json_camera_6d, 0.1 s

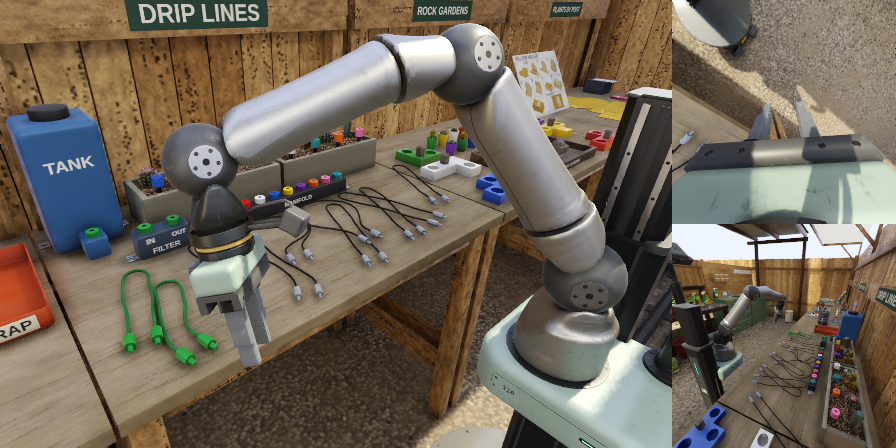R -96 143 501, 20 94 27, -11 30 -95, 34. Camera 495, 2 -88 -48
{"arm": {"position": [-0.096, 0.143, 0.501], "rotation": [0.973, -0.165, -0.160, -0.105, 0.300, -0.948], "gripper": 0.034}}

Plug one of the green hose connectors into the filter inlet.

{"arm": {"position": [-0.145, 0.143, 0.540], "rotation": [0.933, -0.133, -0.336, -0.284, 0.303, -0.910], "gripper": 0.034}}
